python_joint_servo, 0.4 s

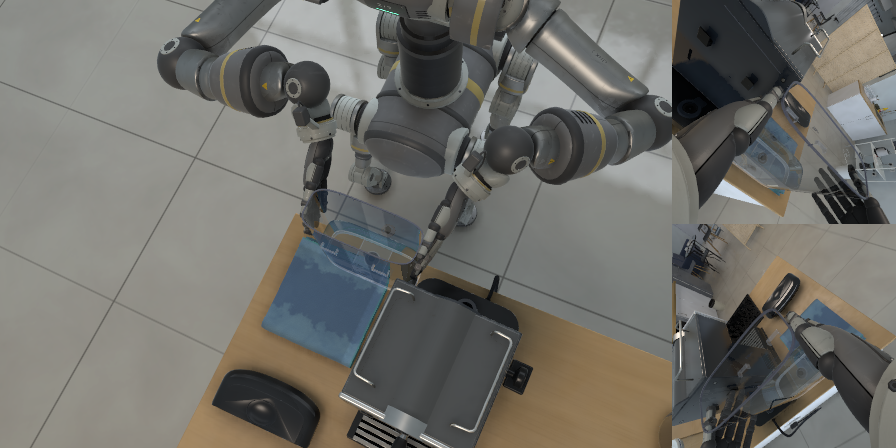R joints 112 23 -68 115 52 -78 170, 639 109 249, 35 90 -25, 65 -43 -62, 25, tips 46 87 62, 22 121 81, 4 129 85, -15 123 80, -34 104 70. L joints 69 69 -23 126 73 -55 126, 632 198 243, 37 -91 -18, -78 -41 47, 25, tips 48 -87 62, 22 -121 81, 4 -128 86, -15 -123 81, -34 -103 71. Torso joints 168. Camera 950 393 1222, -26 -27 -93, -42 90 -14
right.servo_j([1.950, 0.394, -1.192, 2.002, 0.899, -1.362, 2.969])
right.gripper.move(0.025)
right.move_thumb(0.046, 0.087, 0.062)
right.move_index(0.022, 0.121, 0.081)
right.move_middle(0.004, 0.129, 0.085)
right.move_ring(-0.015, 0.123, 0.080)
right.move_little(-0.034, 0.104, 0.070)
left.servo_j([1.199, 1.209, -0.402, 2.207, 1.276, -0.960, 2.193])
left.gripper.move(0.025)
left.move_thumb(0.048, -0.087, 0.062)
left.move_index(0.022, -0.121, 0.081)
left.move_middle(0.004, -0.128, 0.086)
left.move_ring(-0.015, -0.123, 0.081)
left.move_little(-0.034, -0.103, 0.071)
torso.move(0.168)

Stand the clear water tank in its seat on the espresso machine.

right.servo_j([1.862, 0.092, -1.124, 1.850, 0.729, -1.475, 2.947])
right.gripper.move(0.031)
right.move_thumb(0.054, 0.081, 0.066)
right.move_index(0.022, 0.120, 0.082)
right.move_middle(0.003, 0.127, 0.088)
right.move_ring(-0.014, 0.114, 0.090)
right.move_little(-0.034, 0.105, 0.070)
left.servo_j([0.903, 1.554, -0.249, 2.108, 1.764, -0.633, 1.782])
left.gripper.move(0.030)
left.move_thumb(0.053, -0.081, 0.067)
left.move_index(0.022, -0.120, 0.082)
left.move_middle(0.003, -0.127, 0.088)
left.move_ring(-0.012, -0.111, 0.092)
left.move_little(-0.034, -0.104, 0.071)
